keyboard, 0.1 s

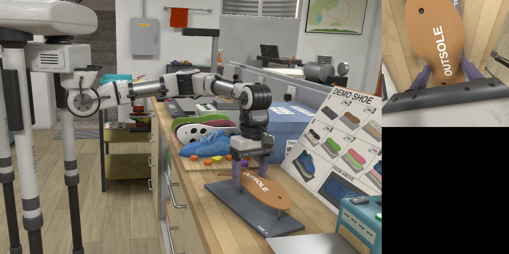R 173 365 809, 1 100 1, -89 1 -45, 75. Base. Camera 445, 1 27 96, 100 -4 0

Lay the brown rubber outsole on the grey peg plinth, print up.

> f2 w1 x1
